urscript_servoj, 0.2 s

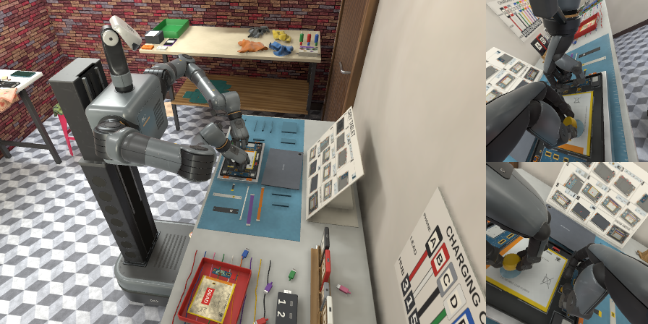R joints 87 35 -104 125 40 -74 129, 426 81 41, -8 15 -99, 99 -6 -9, 1, tips 17 34 108, 25 59 109, 6 44 73, -13 40 65. L joints 0 81 -22 142 71 -45 -3, 411 179 58, 0 -5 -100, -55 83 -4, 13, tips 17 -29 123, 25 -59 125, 6 -58 124, -14 -43 56. Torso joints 612. Base. Camera 608 -926 950, -12 75 -65, 99 14 -1
servoj([1.5116, 0.6137, -1.8066, 2.1878, 0.6912, -1.2945, 2.2574]) # right
rq_move(252) # right
set_thumb([0.017, 0.034, 0.108]) # right
set_index([0.025, 0.059, 0.109]) # right
set_middle([0.006, 0.044, 0.073]) # right
set_ring([-0.013, 0.040, 0.065]) # right
servoj([0.0082, 1.4142, -0.3804, 2.4700, 1.2385, -0.7859, -0.0531]) # left
rq_move(220) # left
set_thumb([0.017, -0.029, 0.123]) # left
set_index([0.025, -0.059, 0.125]) # left
set_middle([0.006, -0.058, 0.124]) # left
set_ring([-0.014, -0.043, 0.056]) # left
set_torso([0.612])
set_base([0.000, 0.000, 0.0000])

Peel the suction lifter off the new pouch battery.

servoj([1.4741, 0.6422, -1.7844, 2.1571, 0.6574, -1.1507, 2.2016]) # right
set_thumb([0.017, 0.033, 0.108]) # right
set_index([0.025, 0.058, 0.109]) # right
set_middle([0.006, 0.044, 0.074]) # right
set_ring([-0.013, 0.040, 0.066]) # right
servoj([0.0101, 1.4121, -0.3828, 2.4674, 1.2386, -0.7858, -0.0565]) # left
rq_move(255) # left
set_thumb([0.024, -0.075, 0.098]) # left
set_index([0.022, -0.030, 0.110]) # left
set_middle([0.006, -0.038, 0.113]) # left
set_base([0.000, 0.000, 0.0005])
